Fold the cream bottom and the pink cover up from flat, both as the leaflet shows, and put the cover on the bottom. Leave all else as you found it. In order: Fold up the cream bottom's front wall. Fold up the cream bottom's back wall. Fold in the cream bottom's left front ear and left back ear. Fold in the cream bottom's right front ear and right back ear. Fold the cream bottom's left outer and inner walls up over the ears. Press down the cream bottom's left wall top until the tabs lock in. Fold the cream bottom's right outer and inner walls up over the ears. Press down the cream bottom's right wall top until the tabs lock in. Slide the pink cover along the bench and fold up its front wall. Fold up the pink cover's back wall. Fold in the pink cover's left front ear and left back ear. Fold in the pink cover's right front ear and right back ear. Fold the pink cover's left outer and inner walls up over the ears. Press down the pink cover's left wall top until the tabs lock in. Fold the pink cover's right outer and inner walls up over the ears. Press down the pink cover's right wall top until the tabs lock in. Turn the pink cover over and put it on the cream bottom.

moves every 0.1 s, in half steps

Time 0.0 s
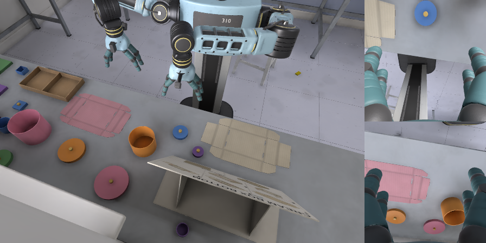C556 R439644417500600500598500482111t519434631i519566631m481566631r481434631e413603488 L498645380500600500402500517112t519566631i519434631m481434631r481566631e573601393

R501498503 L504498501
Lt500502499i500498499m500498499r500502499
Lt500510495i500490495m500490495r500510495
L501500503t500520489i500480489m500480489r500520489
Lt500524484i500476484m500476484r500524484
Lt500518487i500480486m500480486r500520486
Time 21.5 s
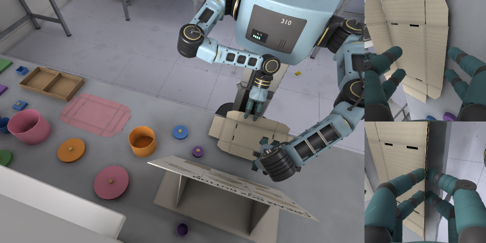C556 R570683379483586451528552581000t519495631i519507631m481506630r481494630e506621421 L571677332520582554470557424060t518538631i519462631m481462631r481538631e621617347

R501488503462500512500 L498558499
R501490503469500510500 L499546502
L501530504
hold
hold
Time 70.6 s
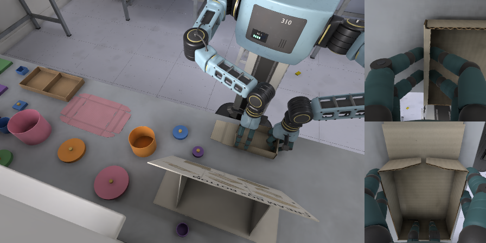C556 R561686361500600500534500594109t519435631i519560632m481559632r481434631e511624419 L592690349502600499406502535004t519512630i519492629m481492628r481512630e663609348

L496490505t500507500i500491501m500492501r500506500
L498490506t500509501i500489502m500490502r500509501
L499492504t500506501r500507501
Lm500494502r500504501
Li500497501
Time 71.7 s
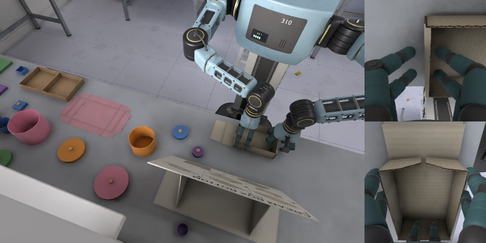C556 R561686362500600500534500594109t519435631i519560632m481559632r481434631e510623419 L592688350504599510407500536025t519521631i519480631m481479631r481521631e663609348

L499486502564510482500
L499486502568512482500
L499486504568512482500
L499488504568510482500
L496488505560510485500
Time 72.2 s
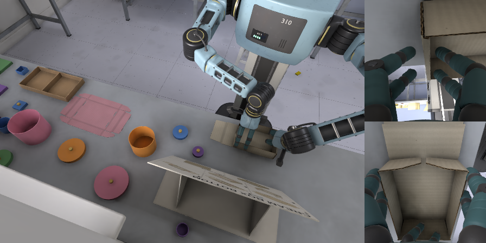C556 R561686362500600500534500594109t519435631i519560632m481559632r481434631e510623419 L593685351518585550409495542025t519521631i519480631m481479631r481521631e652613345

L497490503552508486500
hold
L499496504518502496500
hold
L501498503503500499500
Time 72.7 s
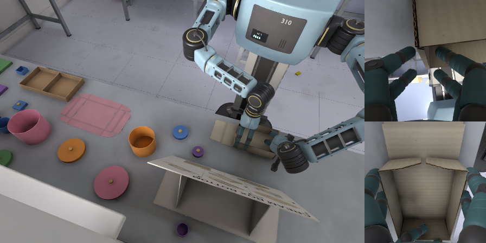C556 R561686361500600500534500594109t519435631i519560632m481559632r481434631e510623419 L593684351524570568410490543025t519521631i519480631m481479631r481521631e644617344

hold
hold
L501500503t500496500i500505500m500505500r500496500
L504500501
Lt500496500i500505500m500505500r500496500
L504500501t500496500i500505500m500505500r500496500
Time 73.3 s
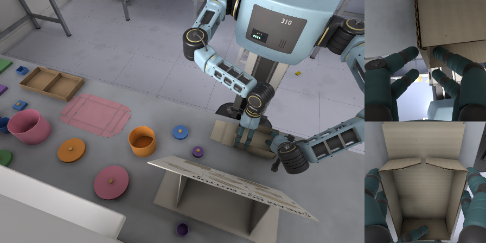C556 R561686361500600500534500594109t519435631i519560632m481559632r481434631e510623419 L593684351525569568410490543017t519517631i519484631m481484631r481517631e644617344

Lt500496500i500505500m500505500r500496500e492492499
Lt500496500i500505500m500505500r500496500
Lt500496500i500505500m500505500r500496500
Lt500501500i500505500m500505500r500496500
Li500505500m500505500r500496500
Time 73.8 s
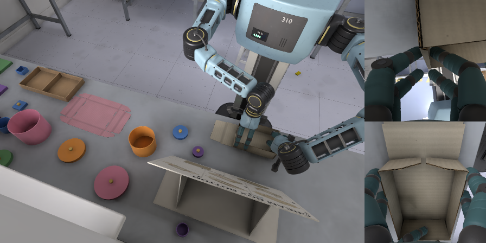C556 R561686362500600500534500594109t519435631i519560632m481559632r481434631e510623419 L593684351525569568410490543006t519513631i519491631m481491631r481512631e643616344

Li500505500m500505500r500496500
Li500501500r500496500
Lr500496500
Lr500495500
Lt500494498i500511495m500509496r500492496
Lt500484493i500526486m500524486r500478487
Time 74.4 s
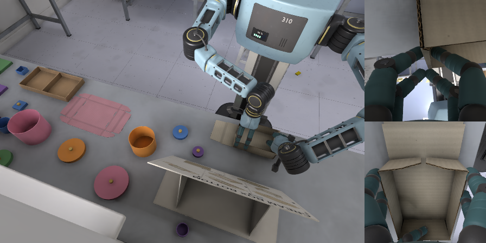C556 R561686362500600500534500594109t519435631i519560632m481559632r481434631e510623419 L593684351525569568410490543005t519514631i519493631m481494632r481507631e644616344

L501498504t500476487i500536473m500536473r500467475
Lt500475486i500537470m500537470r500465472
Li500537470r500465472
Lm500536470
Rt500511504i500486503
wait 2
L497498503496492492500t500479489i500533475m500533475r500469477
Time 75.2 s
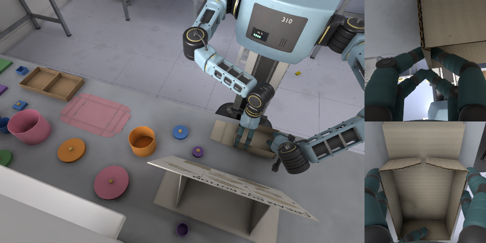C556 R561685362500600500534500594109t519435631i519560632m481559632r481434631e510623419 L594684351525569568410490543000t519511630i519495631m481496631r481506630e644616344

L496498505494486487500t500481490i500531478m500530478r500471480
L496502505494486487500t500483491i500529480m500528480r500473482
L498506506t500484492i500527482m500527482r500475484
L500508506t500485493i500526483m500526483r500476485
L500512506i500525484m500525484r500477486
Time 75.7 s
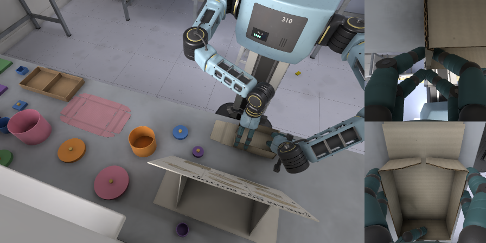C556 R561685362500600500534500594109t519435631i519560632m481559632r481434631e510623419 L593684351525570567407497537000t519512630i519495631m481496631r481506630e643615344

L501514509
L501516509t500486494i500524485m500524485r500478487
L501518509
L503520510
hold
hold
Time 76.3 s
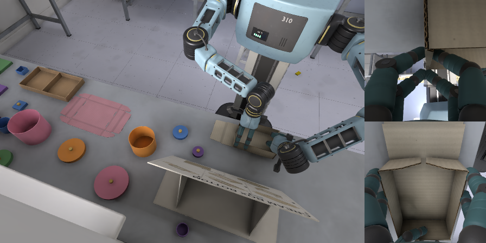C556 R561686362500600500534500594109t519435631i519560632m481559632r481434631e511623419 L593684352524569568407497537000t518511630i519495630m481496631r481505629e643616344

L501518509i500524486m500524485r500480488
hold
hold
L504520508t500488495i500522488m500522487r500481490
L506522506i500521489m500521488r500482491
L508524507t500489495i500520489m500520488r500483491
Lt500490496i500519490m500519489r500484492
L510526508499500497500
hold
Li500518491m500518490r500484493
hold
Lr500485493
Lt500490496
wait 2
L509526505498502499500t500491498i500515493m500515492r500487495
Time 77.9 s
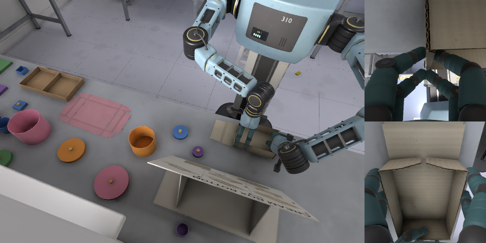C556 R561685362500600500534500594109t519435631i519560632m481559632r481434631e511623419 L593685352524569568407497536001t518512629i519495630m481496631r481506629e644616344

L509528505t500493498i500514494m500514493r500488496
L511530506500504500500i500513494m500513493r500489496
Lt500493498i500512495m500512494r500490496
L511532506498502499500t500494498i500511495m500511494r500491497
Lm500511495
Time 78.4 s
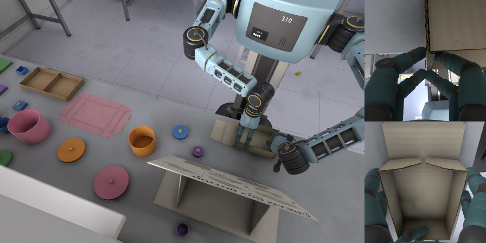C556 R561685362500600500534500594109t519435631i519560632m481559632r481434631e511623419 L594685352524568569407495538001t518513630i519495630m481496631r481507629e643616344

hold
Li500510496m500510495r500491498
hold
L509528503
Lr500492499
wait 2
L505520504t501495498i500509496m500509495r500493499
L502510505495498496500t501495499i500508497m500509496r500494499
L501502504t500496499m500508496
L498494506i500507497r500495500
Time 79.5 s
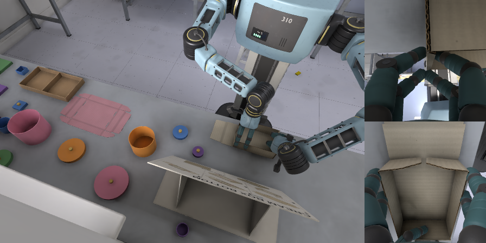C556 R561686362500600500534500594109t519435631i519561632m481560632r481435631e511623419 L594685352525569568407497537002t518514631i519495631m481494631r481506629e643616344

L498494506496492499500
L496494505499486502500
L496494505501476504500m500508497
L497494503502468505500
L497496503502462507500
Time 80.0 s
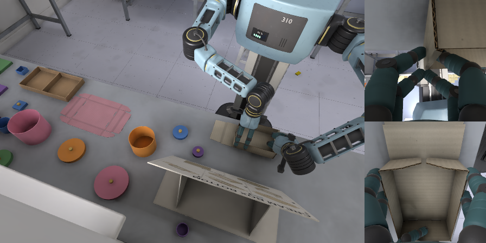C556 R561685362500600500533500594109t519435632i519561632m481560632r481435631e510623419 L593684352515569571403495525003t518513631i519495631m481493632r481505630e647616344

L496496505502460507500
L496498505502460507500
L496496505502460507500
L497498503502464507500
L497496503502470507500
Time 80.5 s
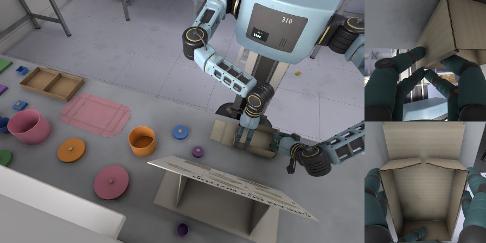C556 R560685362500600500533500594109t519435632i519561632m481560632r481435631e510623419 L592683352494569573400491500004t518513631i519494631m481493632r481505630e657616346

L497498503502480505500
hold
hold
L494498504
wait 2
L497500503t501492497i499515493m500518491r500491495
Lt501486493i499524486m500527484r500482489
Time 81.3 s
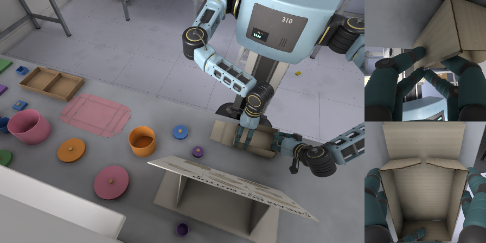C556 R560685362500600500533500594109t519435632i519561632m481560632r481435631e510623419 L592683352488568573401490494004t518514631i519494631m481492632r481504630e660616347

Rt500510502i500485503m500480503 L499502504t501482491i499529481m500532479r500477485
L499502504
Lm500531480
Li499527482
L497500503i499527482
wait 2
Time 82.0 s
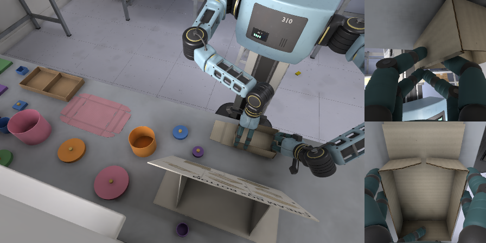C556 R560685362500600500533500594109t519435631i519561632m481560632r481435631e510623419 L593684352488567573401490494002t518514631i519496631m481492632r481502628e660617347

L497498503496490499500
L497498503495484496500
L499496504492474493500e521488505
L497496503491468490500t500481491i499526483r500480487
L497494503491468490500i499525484
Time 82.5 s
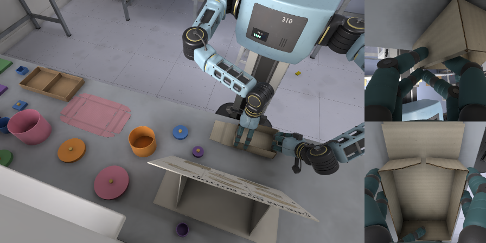C556 R560685361500600500533500594109t519435631i519560632m481560632r481435631e510623419 L593684352485569571401492487002t518515631i519497630m481491632r481501628e663615348

L497496503491470490500i499523485
hold
Li499521486r500485490
L496498501
Lt502478489i499520487
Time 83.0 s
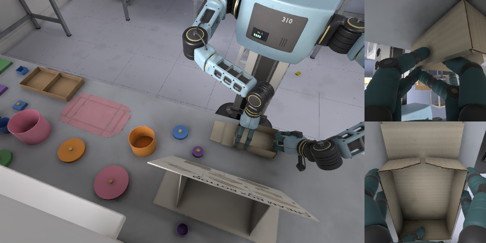C556 R560685361500600499532501595109t519435630i519560632m481559632r481434631e510622419 L593684352481572566403496476002t517517632i519499630m481488633r481496625e666614349

hold
hold
L497498501493486495500t501479490i499520488m500533481r500487492
L497498503491482490500t501481491i499517490m500530483r500490494
L495500502491482490500t501482492i499515492m499529485r500492495
